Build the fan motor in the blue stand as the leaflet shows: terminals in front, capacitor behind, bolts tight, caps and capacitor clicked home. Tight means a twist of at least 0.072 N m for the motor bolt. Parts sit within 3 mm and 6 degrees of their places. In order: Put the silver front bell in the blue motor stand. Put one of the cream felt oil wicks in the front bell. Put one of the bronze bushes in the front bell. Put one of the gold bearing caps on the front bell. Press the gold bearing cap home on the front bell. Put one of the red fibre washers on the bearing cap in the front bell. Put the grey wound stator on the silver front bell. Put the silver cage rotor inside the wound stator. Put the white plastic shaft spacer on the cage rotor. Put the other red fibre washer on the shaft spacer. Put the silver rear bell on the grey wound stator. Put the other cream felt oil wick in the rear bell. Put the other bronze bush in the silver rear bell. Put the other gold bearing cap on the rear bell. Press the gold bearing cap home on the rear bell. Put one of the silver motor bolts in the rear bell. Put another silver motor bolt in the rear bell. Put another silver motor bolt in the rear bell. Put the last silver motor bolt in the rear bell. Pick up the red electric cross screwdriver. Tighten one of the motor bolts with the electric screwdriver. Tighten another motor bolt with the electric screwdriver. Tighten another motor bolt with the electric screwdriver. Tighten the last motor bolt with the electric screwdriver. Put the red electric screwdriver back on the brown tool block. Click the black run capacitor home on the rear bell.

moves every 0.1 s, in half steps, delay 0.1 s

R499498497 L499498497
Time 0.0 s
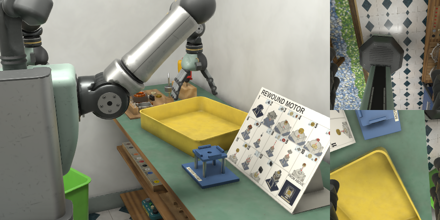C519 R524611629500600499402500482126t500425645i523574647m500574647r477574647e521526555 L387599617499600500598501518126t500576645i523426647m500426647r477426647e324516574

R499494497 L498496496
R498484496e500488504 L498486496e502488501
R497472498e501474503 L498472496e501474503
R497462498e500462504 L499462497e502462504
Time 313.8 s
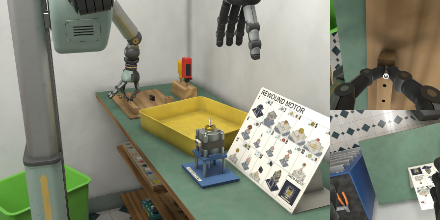C519 R539540480499600500480500598126t500425645i523574647m500574647r477574647e464455481 L451661783489599496594512531001t500512646i523401632m500493646r477398630e432531744

Li500505504r500506505
L495486497i500504503r500506505
L495466497i500504503r500506505
L499444497t500494498i500504503r500507505
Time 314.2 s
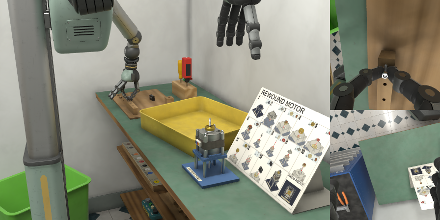C519 R539540480499600500480500598126t500425645i523574647m500574647r477574647e464455481 L451658782489599497594512531000t500509645i523406637m500492646r477405636e429528745

L500430496t500497498i500502501m500505498r500503502
L503428483t500497499i500499499r500499499
L514432464r500499499
L525444438498498499500i500501500
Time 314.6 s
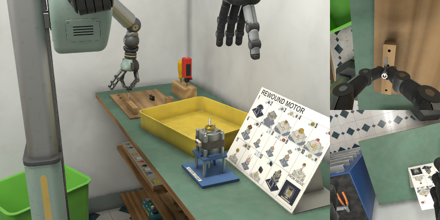C519 R539540480499600500480500598126t500425645i523574647m500574647r477574647e464455481 L452643779489599497594512531000t500510645i523407637m500492646r477408638e419520746

L535452414t500496498i500502501m500506498r500502501
L540458396499498502500t500495498i500503502m500507497r500503501
L546466386i500504502r500504502
L546476386500498500500t500494498i500505503m500508497r500505503
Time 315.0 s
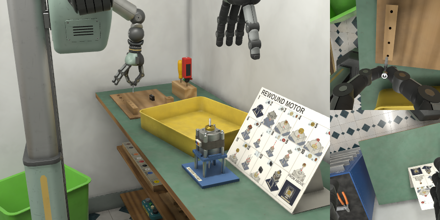C519 R539540480499600500480500598126t500425645i523574647m500574647r477574647e464455481 L461634757489599497594512532000t500509645i523410639m500492646r477411639e413517745

L547480384t500495498i500505503m500507497
L547484381497496501500t500496498m500506497
L547488381t500497499i500499500m500505498r500499500
L549488381500498500500i500497498r500497498
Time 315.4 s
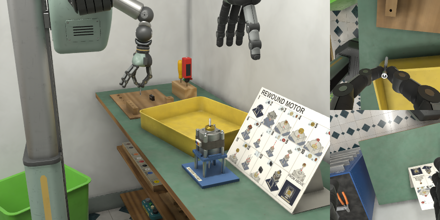C519 R539540480499600500480500598126t500425645i523574647m500574647r477574647e464455481 L472631732489599496593512534000t500509645i523414641m500492646r477414641e420519746

L548488382500498500500i500496498r500496498e577508503
L548486382498496499500i500497498r500497498e587506498
L550486383500496500500e592514494
L545488380499496502500e604518485
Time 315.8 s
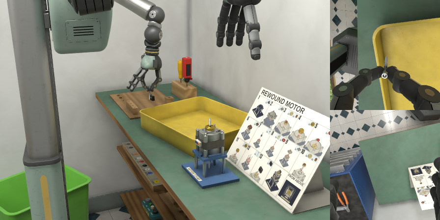C519 R539540480499600500480500598126t500425645i523574647m500574647r477574647e464455481 L482628707489599497593511536000t500510645i523410639m500492646r477411639e437521745

L548488380
L549488381500498500500
L548488380498496499500
L547486381e619502444
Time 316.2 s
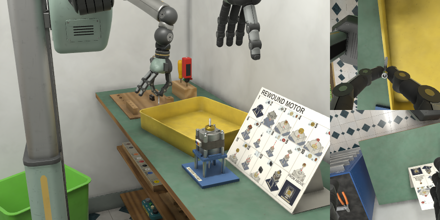C519 R539540480499600500480500598126t500425645i523574647m500574647r477574647e464455481 L493626681489599496592511538000t500510645i523410639m500492646r477410639e462525738

L548486380498496499500e629486427
L547486381e624478415
L545488385499498502500e610484407
L546486383500498500500
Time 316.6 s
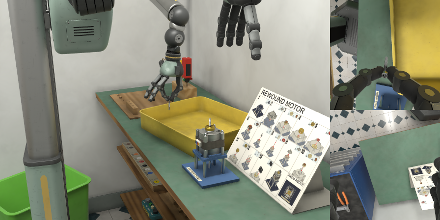C519 R539540480499600500480500598126t500425645i523574647m500574647r477574647e464455481 L502623658489599496591511540000t500510645i523410639m500492646r477410639e482523726

L547486381498496499500e587492396
L547486381e577480392
L546486386500498500500e565488390
L544486386e553500390
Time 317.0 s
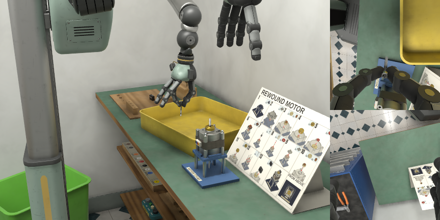C519 R539540480499600500480500598126t500425645i523574647m500574647r477574647e464455481 L514620629489599496590512542000t500510645i523410639m500492646r477410639e505519697

L541488392498498499500e543488391
L537488406e537476398
L531490423e524484416
L518494450e515498444
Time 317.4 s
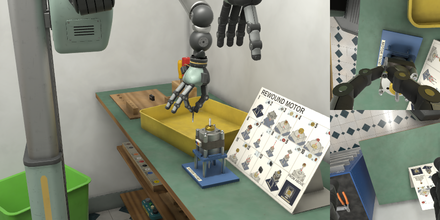C519 R539541479499600500480500598126t500425645i523574647m500574647r477574647e464455481 L523619608489599496590511543000t500510645i523410639m500492646r477410639e512516676

L511492469
L504496489
L499498497
hold
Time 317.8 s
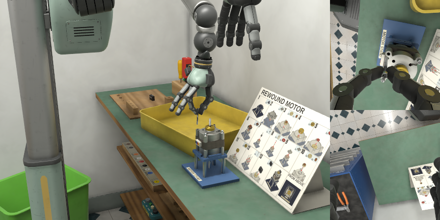C519 R539540480499600500480500598126t500425645i523574647m500574647r477574647e464455481 L525618604490599495590511543000t500510645i523410639m500492646r477410639e513516672

hold
hold
hold
hold
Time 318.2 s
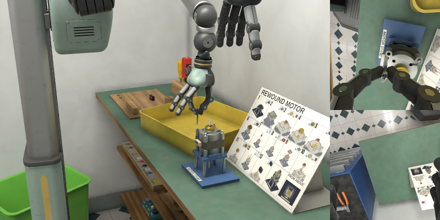C519 R539540480499600500480500598126t500425645i523574647m500574647r477574647e464455481 L525618604490599495590511542000t500510645i523410639m500492646r477410639e513516672

L497498505
hold
hold
L496498502
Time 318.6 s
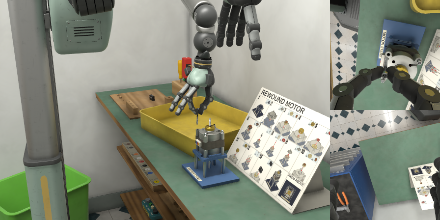C519 R539540480499600500480500598126t500425645i523574647m500574647r477574647e464455481 L525618604490599495590511542000t500510645i523410639m500492646r477410639e513516672

hold
L497500501
L497504501505500496500
L496508500507500492500
L496510500506500494500
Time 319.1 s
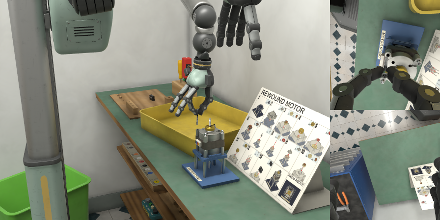C519 R539540480499600500480500598126t500425645i523574647m500574647r477574647e464455481 L525619604492600498590508543000t500510645i523410639m500492646r477410639e513516670

L496510500503500495500
L497508501
L496504502
hold
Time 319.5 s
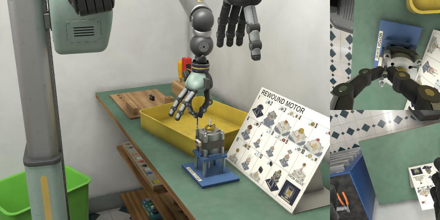C519 R539540480499600500480500598126t500425645i523574647m500574647r477574647e464455481 L524621604495600499590505543000t500510645i523410639m500492646r477410639e513517669

hold
hold
L498502499
L501504498500498500500
L500504500
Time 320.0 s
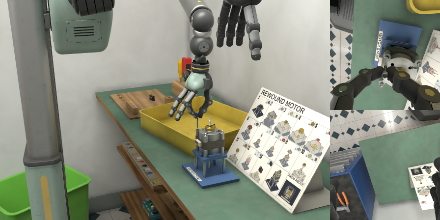C519 R539540480499600500480500598126t500425645i523574647m500574647r477574647e464455481 L525621604494600499590505543000t500510645i523410639m500492646r477410639e513518668

hold
hold
hold
L497504501
L497510501
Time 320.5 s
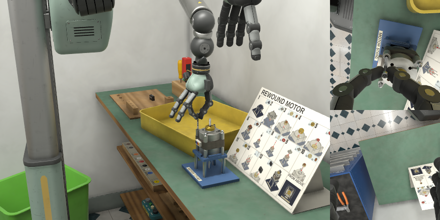C519 R539540480499600500480500598126t500425645i523574647m500574647r477574647e464455481 L525622604494600499590505544000t500510645i523410639m500492646r477410639e513518668

L496518502
L496522502
L496524502
L497524501
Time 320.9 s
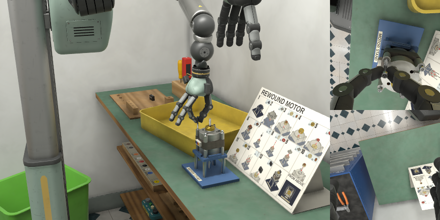C519 R539540480499600500480500598126t500425645i523574647m500574647r477574647e464455481 L525626604494600499590505544000t500510645i523410639m500492646r477410639e513521668

L497520501
L497514501
L496508502
L496502502500502500500
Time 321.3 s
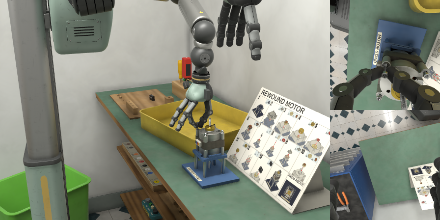C519 R539540480499600500480500598126t500425645i523574647m500574647r477574647e464455481 L525631603494600499590505544000t500510645i523410639m500492646r477410639e513524667

hold
hold
Lt500498499
Lt500499500m500502500
Lt500501500m500499500
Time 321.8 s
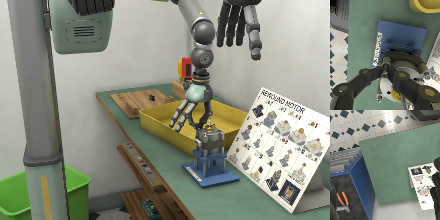C519 R539540480499600500480500598126t500425645i523574647m500574647r477574647e464455481 L525631604494600499590506543000t500510645i523410639m500492646r477410639e513524667

hold
Lt500501500m500499500
Lt500502500m500499500
Lt500504500m500497500
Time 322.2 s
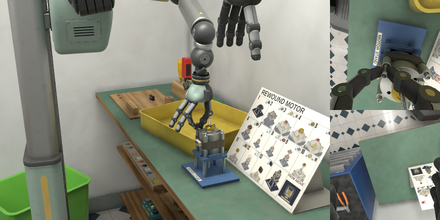C519 R539540480499600500480500598126t500425645i523574647m500574647r477574647e464455481 L525631604494600499590506543002t500511646i523410639m500490647r477410639e513524667

Lt500507500i500496497m500495500r500496497
Lt500507499i500492494m500496500r500492494
Li500490493m500498500r500490493
Lt500502499i500492494r500492494
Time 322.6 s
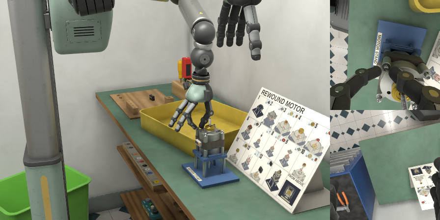C519 R539540480499600500480500598126t500425645i523574647m500574647r477574647e464455481 L525631604494600499590506543012t500516645i523405635m500486647r477405635e513524667

Lt500499500i500495496r500495496
Li500498498r500498498
Li500497497r500496497
Lt500499500
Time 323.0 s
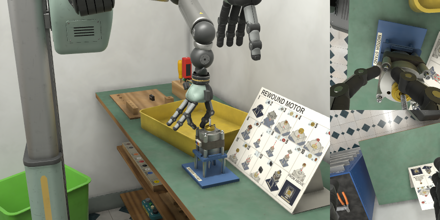C519 R539540480499600500480500598126t500425645i523574647m500574647r477574647e464455481 L525631604494600499590506543013t500517645i523400632m500486647r477401632e513524667

L497494501t500499500r500497497
L497472501i500496496r500499499
L499448502
L498432503i500497497
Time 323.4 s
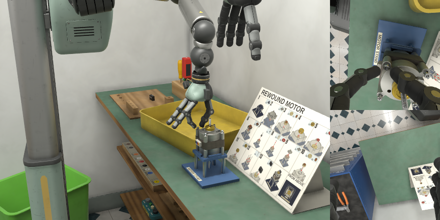C519 R539540480499600500480500598126t500425645i523574647m500574647r477574647e464455481 L525627603494600499590505543012t500516645i523400632m500486647r477397629e513520668

L496430502
L496452502
Li500497498
hold
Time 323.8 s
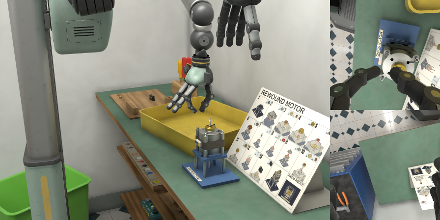C519 R539540480499600500480500598126t500425645i523574647m500574647r477574647e464455481 L524615604494600499590505543012t500516645i523401632m500486647r477397629e513515670

Li500497497
B500500499
B500504491
L497498501 B499512477
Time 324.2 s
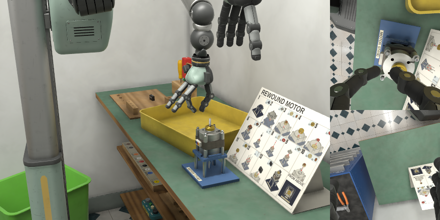C519 R539540479499600500480500598126t500425645i523574647m500574647r477574647e463455481 L525616603494600499590506543012t500516645i523398629m500486647r477397629e514515669

B499521460
B499528447
B499533437
B498535432
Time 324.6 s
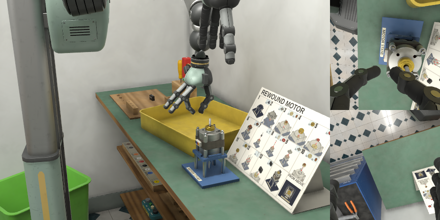C519 R520540474499600500493500600126t500425645i523574647m500574647r477574647e442455487 L522616599494600500595506530012t500516645i523397629m500486647r477397629e521515666

B499536431
B499534435
B499529443
B499523453
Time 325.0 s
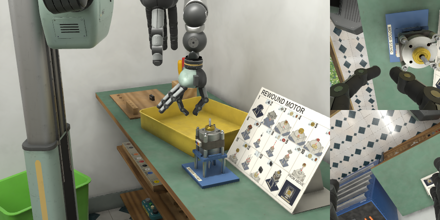C519 R490540473499600500513500599126t500425645i523574647m500574647r477574647e418455499 L517615594494600501599505511012t500516645i523397629m500486647r477397629e529515659

B500517467
B500508485
hold
hold
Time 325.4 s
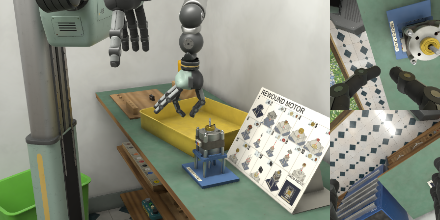C519 R478540473499600501521500598126t500425645i523574647m500574647r477574647e410455504 L516616592494600502600505503012t500516645i523397629m500486647r477397629e532515656

hold
hold
hold
hold
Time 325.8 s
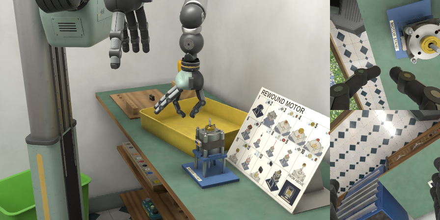C519 R478541472499600501521499598126t500425645i523574647m500574647r477574647e410455504 L516616591494600502600505503012t500516645i523397629m500486647r477397629e532515657

hold
hold
hold
hold
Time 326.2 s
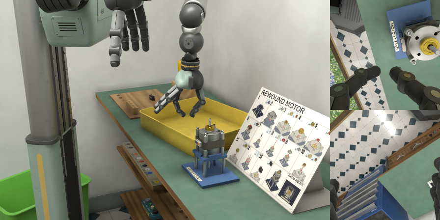C519 R479540473499600501521500598126t500425645i523574647m500574647r477574647e410455504 L516616592494600502600505503012t500516645i523397629m500486647r477397629e532515657

Lt500505502i500502502m500495502r500502502
Lt500521506i500510508m500478505r500510508
Lt500542505i500520514m500457504r500520514
Lt500550500i500525515m500452500r500525515
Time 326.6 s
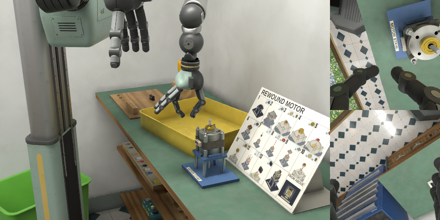C519 R478540473499600501521500598126t500425645i523574647m500574647r477574647e410455504 L516616592494600502600505503033t500525648i523402633m500475650r477402633e532515657

Lt500540496i500520511m500462496r500520511
Lt500528494m500476495
Lm500488496r500505502
hold
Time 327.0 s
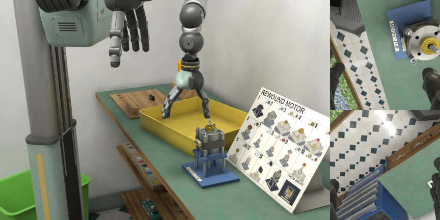C519 R479540473499600501521500598126t500425645i523574647m500574647r477574647e410455504 L516616592494600502600506503123t500570647i523424646m500429648r477425646e532515657

Lt500503498i500502500m500499499r500502500
L500498516500496500500t500498499i500505500m500503500r500504500e503490506
L502496536500492500500t500494499i500508500m500507500r500507500e507476523
L504496560498486499500t500491500i500510500m500510500r500510500e513478552
